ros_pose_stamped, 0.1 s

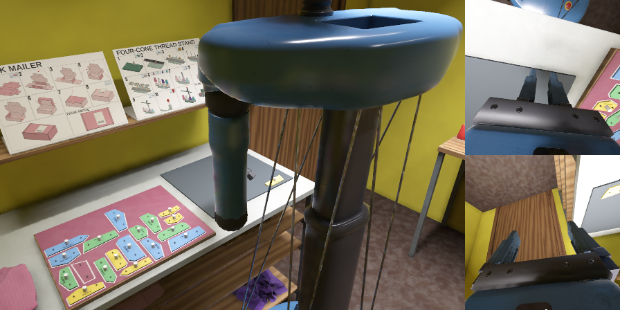R 341 -490 173, 57 0 -82, 0 100 0, 94. L 352 47 67, 0 1 -100, -16 99 1, 26. Base. Camera -618 621 846, 76 -45 -46, -52 -86 -2
right_pose: {position: {x: 0.3406, y: -0.4900, z: 0.1727}, orientation: {x: -0.001, y: 0.955, z: -0.001, w: 0.296}}
right_gripper: {position: 0.0940}
left_pose: {position: {x: 0.3523, y: 0.0470, z: 0.0668}, orientation: {x: -0.078, y: 0.997, z: 0.006, w: 0.001}}
left_gripper: {position: 0.0257}
base: {forward: 0.0000, left: 0.0000, turn_left: 0.000}

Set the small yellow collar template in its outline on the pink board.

right_pose: {position: {x: 0.3408, y: -0.4901, z: 0.1726}, orientation: {x: -0.001, y: 0.955, z: -0.001, w: 0.297}}
left_pose: {position: {x: 0.3695, y: -0.0125, z: 0.0676}, orientation: {x: -0.083, y: 0.997, z: 0.002, w: 0.001}}
base: {forward: 0.0000, left: -0.0001, turn_left: 0.000}
